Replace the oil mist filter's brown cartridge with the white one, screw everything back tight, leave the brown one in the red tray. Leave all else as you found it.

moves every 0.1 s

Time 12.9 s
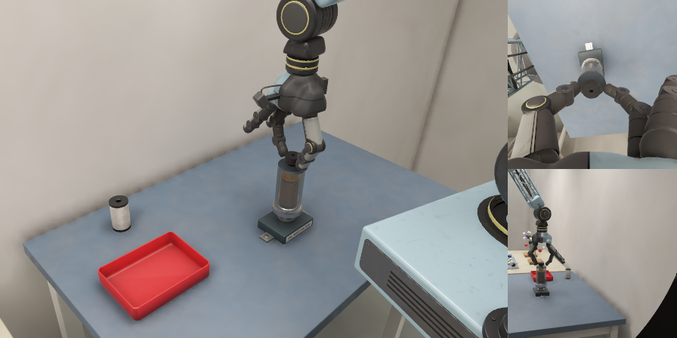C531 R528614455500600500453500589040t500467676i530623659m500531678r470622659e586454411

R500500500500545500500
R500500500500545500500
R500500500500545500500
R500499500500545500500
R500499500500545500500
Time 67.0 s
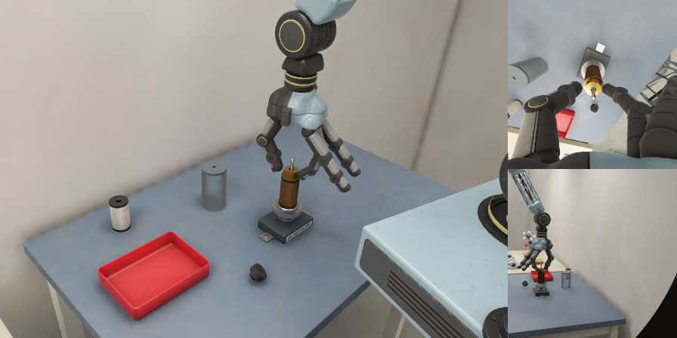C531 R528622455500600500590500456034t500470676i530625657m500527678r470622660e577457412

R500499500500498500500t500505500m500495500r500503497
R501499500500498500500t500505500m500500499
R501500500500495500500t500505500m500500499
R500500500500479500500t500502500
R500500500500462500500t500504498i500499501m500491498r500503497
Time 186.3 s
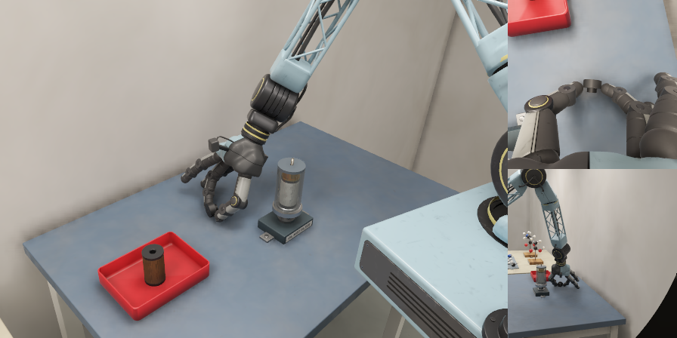C531 R489656464457586475449499586032t500471676i530610668m500526678r470610668e575495473

R500501500499501500500t500496500m500503500
R500500500499502500500t500493500i500505497m500508500r500505496
R500497500500501499500t500493500i500509494m500508500r500507495
R500493500501500497500t500496500i500510493r500510492
R499488499502500495500i500509493r500510492
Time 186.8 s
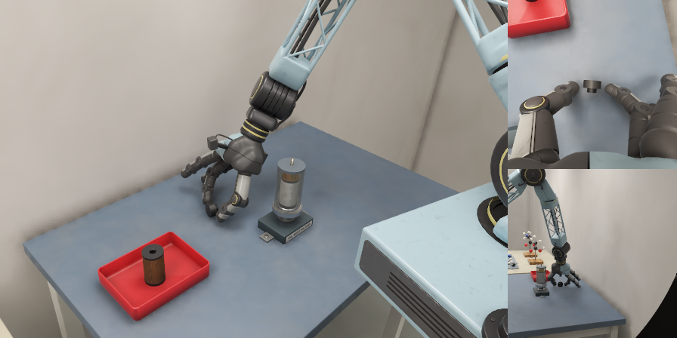C531 R489654464458588476450500586047t500464676i530619661m500534679r470619662e574493471

R499485499503500494500
R498485499504500492500i500504497
R498487499505500491500
R497488498506500490500r500501499e469481456
R497489498506500490500
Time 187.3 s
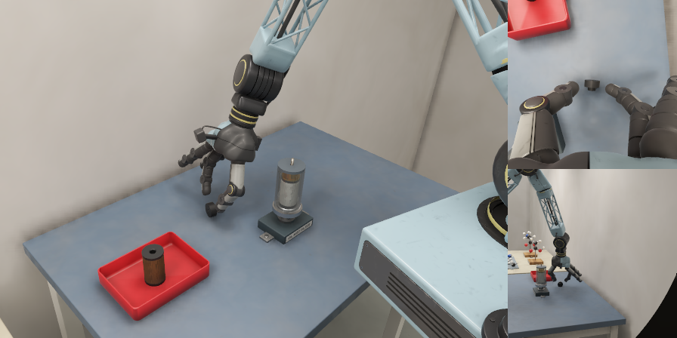C531 R488647463471594483450500587047t500464676i530625657m500534679r470624657e560482451

R497490498506500490500e471488458
R496491498506500489500e472491460
R497492498506500489500e474494462
R497492498507500488500e474496462
R496491498507499487500e475499463
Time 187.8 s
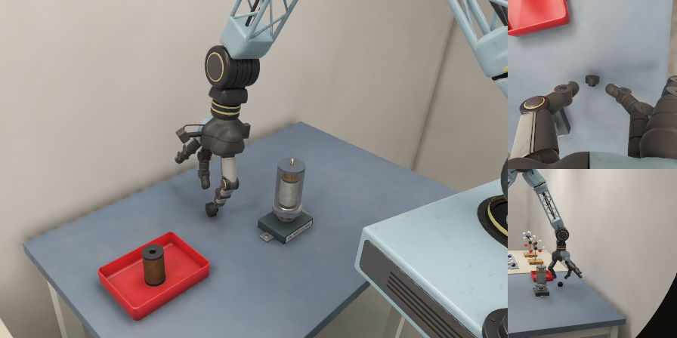C531 R487642463489599493450500587047t500464676i530625657m500534679r470625657e548478432

R496492498507499489500e478500468
R497495499505500491500e483501475
R499497499503500495500
hold
R500500500501500499500
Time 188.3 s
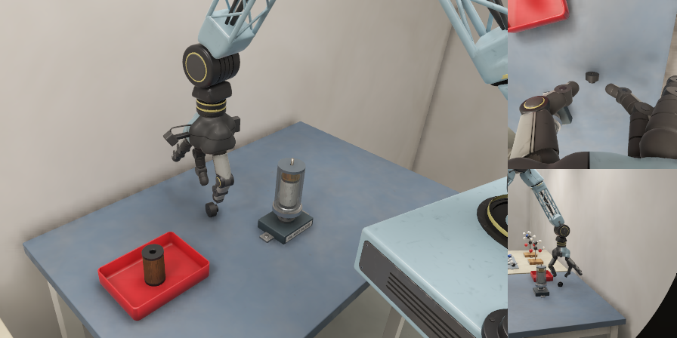C531 R486640462499600500450500587047t500464676i530625657m500534679r470625657e541478422

hold
R500500500
hold
Rt500501500m500499499
R499502499501500498500
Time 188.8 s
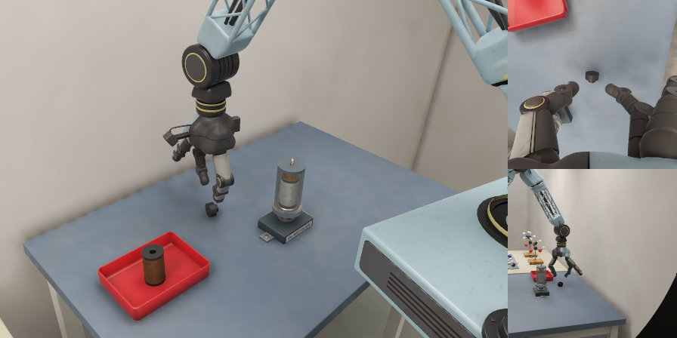C531 R486640462500600500450500587047t500464676i530625657m500534678r470625657e541478421

R499504499503500495500
R498506499505500491500
R498507499507500487500
R497510498509500484500
R496512498511501481500
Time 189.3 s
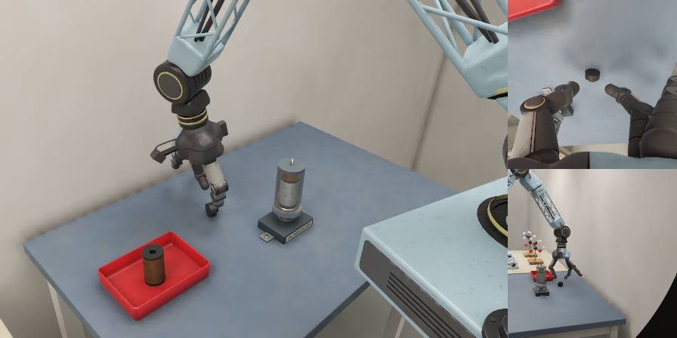C531 R486644462520597511451501587046t500464676i530625657m500533678r470625657e528484410

R496512498512501480500
R496513498512500480500
R498514498509500484500
R499516499507500488500
R500515501505500492500
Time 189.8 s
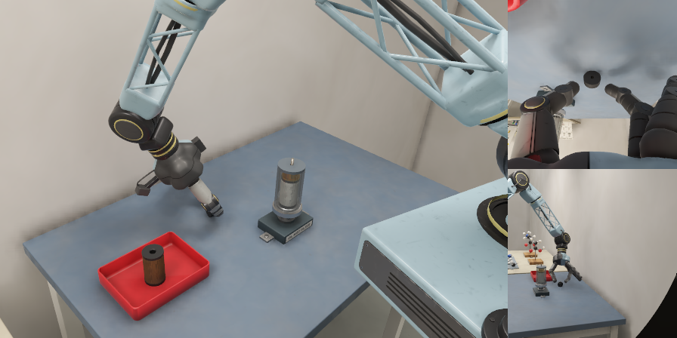C531 R485652461546585525452500588046t500464676i530625657m500533678r470625657e509502396

R500513499503499494500
R500510500502499496500
R500507500502500497500
R500504500
hold
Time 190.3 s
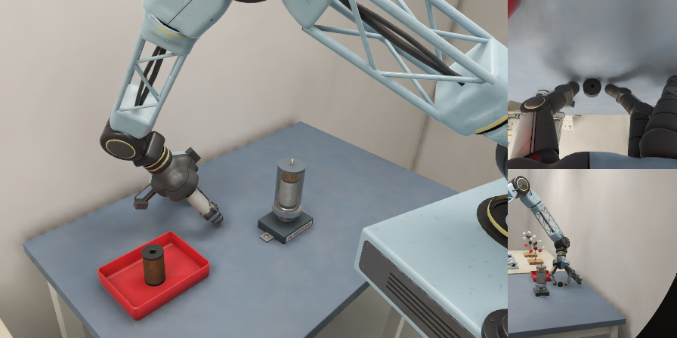C531 R485656461551581528452500588046t500464676i530625657m500533678r470625657e504510393

hold
hold
hold
R500500500500499500500t500502500m500499500
Rt500505500m500496500
R500500500500498500500
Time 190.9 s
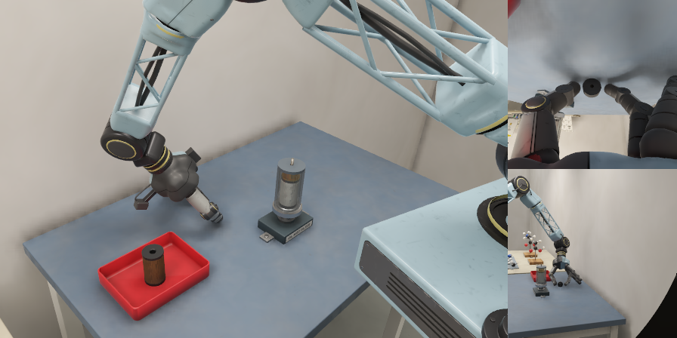C531 R485656461551581528451500587041t500467676i530625657m500531678r470625657e504510393

Rt500505500m500496500
R501499500500498500500t500505500m500496500
Rt500505500m500496500
R500500500500498500500t500505500m500496500
R500500500t500505500m500496500
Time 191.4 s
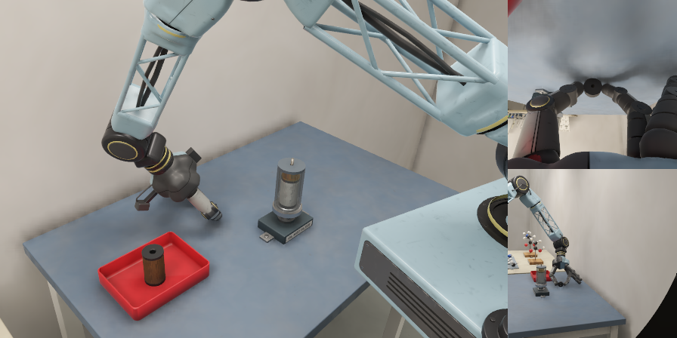C531 R485656461550581530448500585030t500473676i530625657m500527678r470625657e504509392

Rt500501500m500498500r500499501
R500500500500501500500t500502499i500497503m500496499r500494505
Rt500503499i500495504m500494499r500493506
R500500500500502500500i500494505r500492506
Ri500496503m500495499r500492506
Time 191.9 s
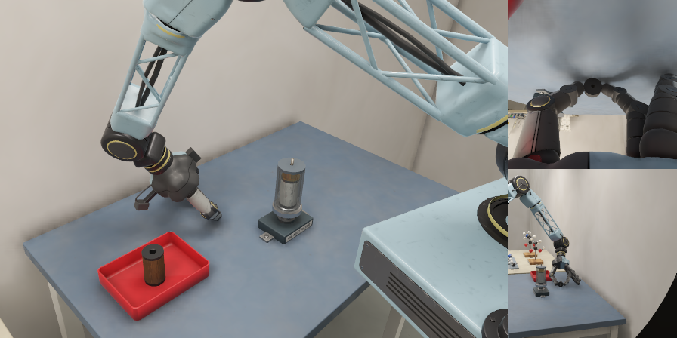C531 R485655461550581529450500586029t500473676i530616664m500526678r470617663e504510392

R500500500500502500500
R500499500i500502499r500496503
R501497501
R501495501500501500500
R500494500499501501500
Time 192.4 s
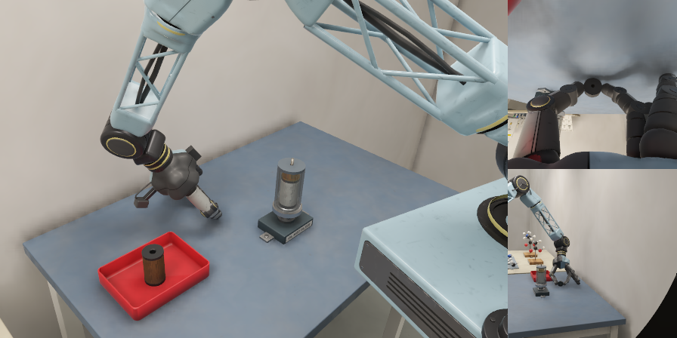C531 R485654461551581528451500587029t500473676i530616664m500526678r470612667e505509393

R500494500496501507500i500499501r500499501
R501494501493500514500
R503494501490500519500
R503495500488500522500i500500499
R503496501487500523500e539464538
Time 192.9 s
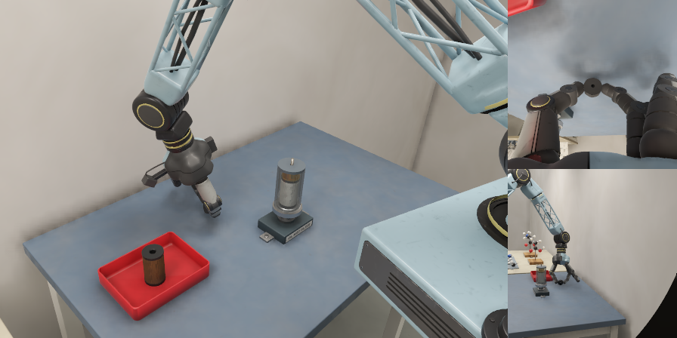C531 R485652461526596514451500587029t500473676i530614666m500526678r470611668e516495404

R503496501487500522500e537471536
R502497501489501520500e533478536
R501499501490501518500e532484537
R502501501491500516500e531489539
R502502501492500514500e529493540
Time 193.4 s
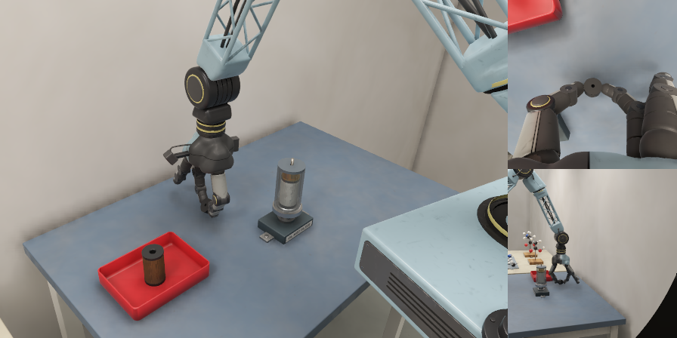C531 R485652461495600497451500587029t500473676i530611668m500526678r470611668e533484421

R502502501493500513500e528495539
R502502500493500512500
R502503500493500512500e529501541
R502503501493501511500
R501503500493500511500e531506542
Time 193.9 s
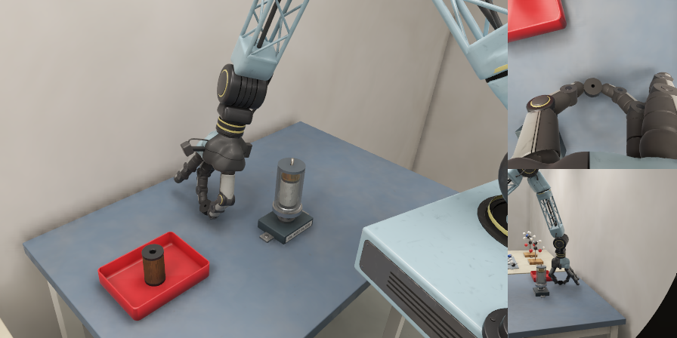C531 R485653461475596486452500588029t500473676i530611668m500526678r470611668e546484441

R501503500494500511500
R502503500494500511500e534511543
R501503501493500511500e534514543
R501506500493500512500e535519544
R501506501495500509500e530518537
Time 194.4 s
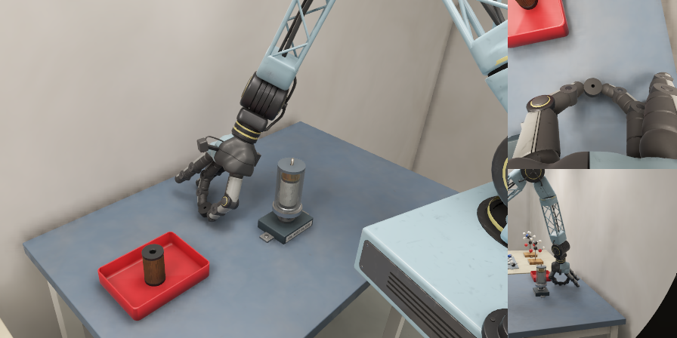C531 R485655462458588477451500587029t500473676i530611668m500526678r470611668e562489461

R502506500497500505500
R501504500
R503504501
R503503502
R503503501
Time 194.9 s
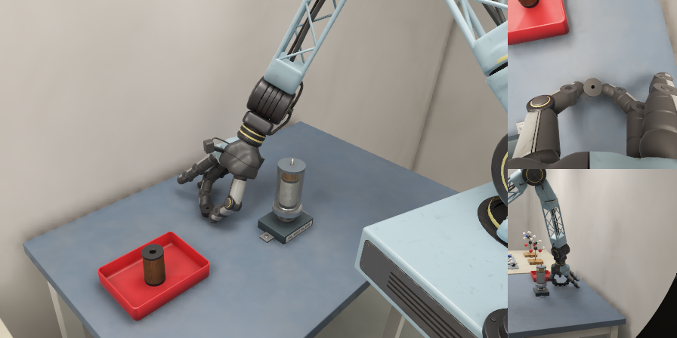C531 R486656462455586476451499587029t500473676i530611668m500526678r470611668e568493468

hold
hold
hold
R500500500500500500500
hold
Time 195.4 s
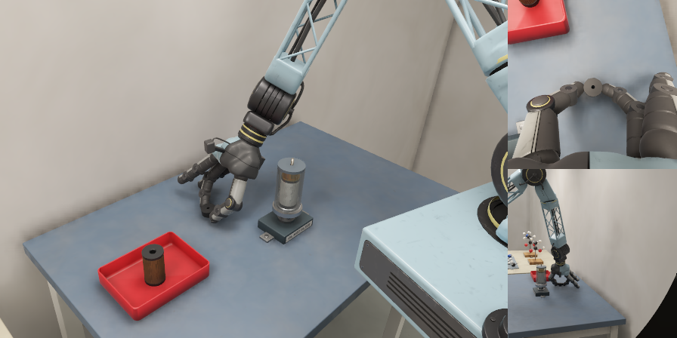C531 R487656462455586476451499587029t500473676i530611668m500526678r470611668e569493469

hold
hold
hold
R500500500
hold
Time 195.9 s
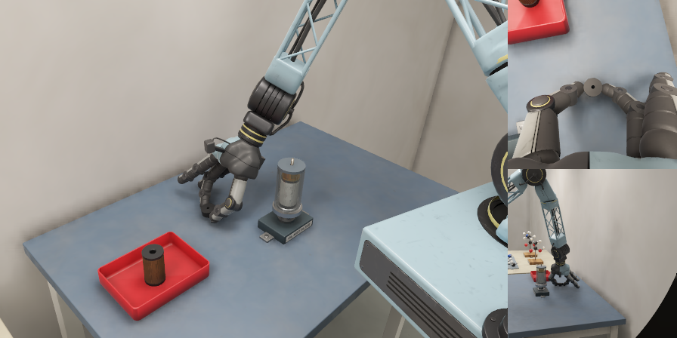C531 R487656462455586476451499587029t500473676i530611668m500526678r470611668e569493468

hold
hold
R501501500t500502500i500504497m500496499
R501503500499499499500t500501500i500501499m500499500
Rt500499500i500501500m500501500
hold
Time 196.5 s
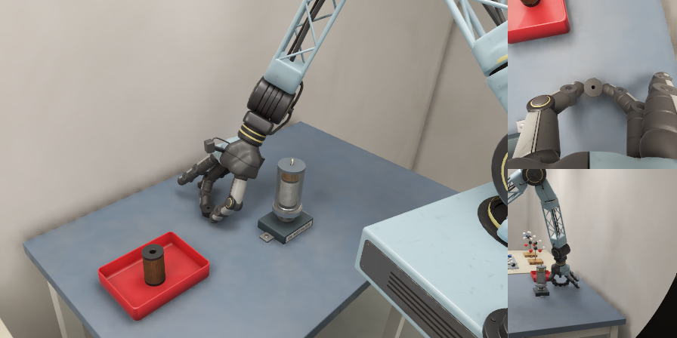C531 R487656462456586475450500587030t500473676i530609670m500527678r470612667e568493468

Rt500498500m500501500
Ri500500501
R500502500500501500500t500495500i500501500m500503500
Rt500490500i500505497m500507499r500505497
R500499500500501498500t500487500i500508494r500510492
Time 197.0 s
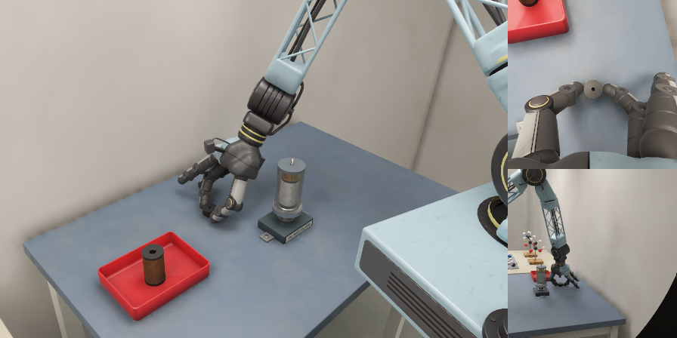C531 R487656462455586476451499587036t500471675i530612668m500531678r470613667e569493468

R500494500501501497500t500487501i500511491m500504500r500512490
R499488499502500496500t500492500i500509493
R500484499503500494500t500499500i500505496
R498485499504500492500t500503500i500504496
R497487498505500491500i500503497e471482455
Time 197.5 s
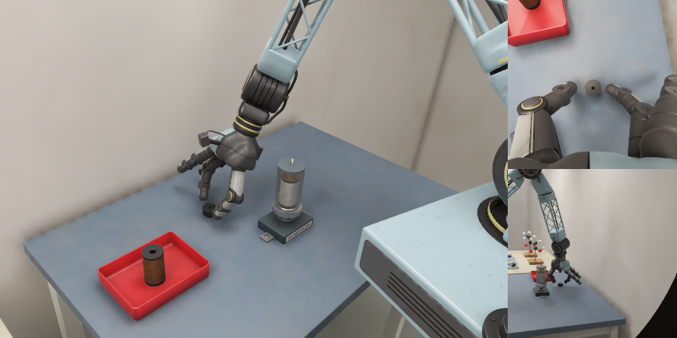C531 R487650462463591480452500588051t500461676i530622659m500535678r470624657e559485454

R497488499505500490500e472485456
R498488499506500489500e473487456
R497489498506500489500e474490457
R496491498506500489500e474494459
R496492499506499489500e475497461
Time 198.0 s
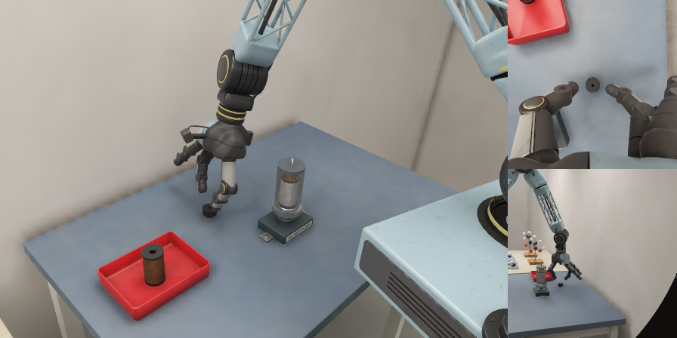C531 R486645462479597488452500588048t500463676i530625657m500535678r470624657e547479433

R496491498507499488500e476498462
R497490498507500487500e478500463
R497492498507500489500e481501468
R497495499505500491500
R499497500503500495500
